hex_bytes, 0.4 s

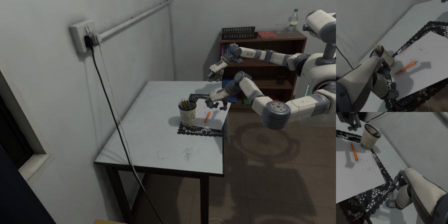R 239 580 1224, -17 99 2, -96 -16 -25, 14, tips 17 28 107, 17 71 108, 6 43 74, -10 40 66, -22 39 60. L 196 602 936, -7 100 2, 93 7 -37, 22, tips 16 -22 107, 16 -75 108, 6 -44 75, -10 -40 66, -21 -39 60. Camera 1439, -5 53 84, 100 9 0

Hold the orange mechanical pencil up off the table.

80787480887785A4D3E6E8017E37F880D7BE7F78008008008008007F48008008009426AB9B674D80785CD2080B7E57F98108487FA80080080080080D8017FD8017F3
